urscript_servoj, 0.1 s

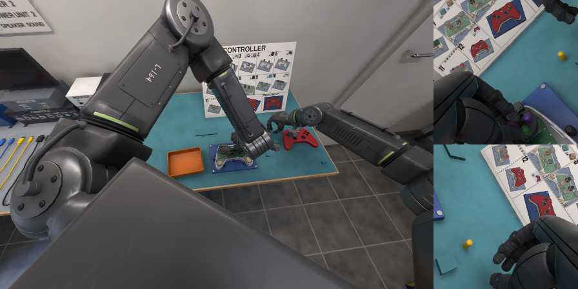R joints 77 24 -96 77 91 -40 -16, 570 2 52, 0 0 -100, 41 91 0, 9, tips 12 28 104, 20 50 105, 6 50 105, -8 33 56, -18 33 50. L joints 106 11 -134 120 62 -79 151, 426 90 58, -2 3 -100, -81 -58 0, 2, tips 13 -32 105, 20 -45 106, 5 -48 105, -8 -34 53, -18 -33 49. Torso joints 762. Base. Head 29 59. Camera 115 33 567, 45 25 -86, 48 -88 0
servoj([1.3470, 0.4105, -1.6820, 1.3450, 1.5796, -0.7027, -0.2760]) # right
rq_move(228) # right
set_thumb([0.012, 0.028, 0.104]) # right
set_index([0.020, 0.050, 0.105]) # right
set_middle([0.006, 0.050, 0.105]) # right
set_ring([-0.008, 0.033, 0.056]) # right
set_little([-0.018, 0.033, 0.050]) # right
servoj([1.8545, 0.1946, -2.3448, 2.1030, 1.0830, -1.3800, 2.6280]) # left
rq_move(247) # left
set_thumb([0.013, -0.032, 0.105]) # left
set_index([0.020, -0.045, 0.106]) # left
set_middle([0.005, -0.048, 0.105]) # left
set_ring([-0.008, -0.034, 0.053]) # left
set_little([-0.018, -0.033, 0.049]) # left
set_torso([0.762])
set_base([0.000, 0.000, 0.0000])
set_head([0.5023, 1.0235])

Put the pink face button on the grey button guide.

rq_move(226) # right
set_middle([0.006, 0.050, 0.106]) # right
servoj([1.8455, 0.1941, -2.3501, 2.0971, 1.0734, -1.3776, 2.6306]) # left
rq_move(255) # left
set_thumb([0.014, -0.034, 0.104]) # left
set_index([0.020, -0.044, 0.105]) # left
set_ring([-0.008, -0.034, 0.054]) # left
set_base([0.000, 0.000, -0.0004])
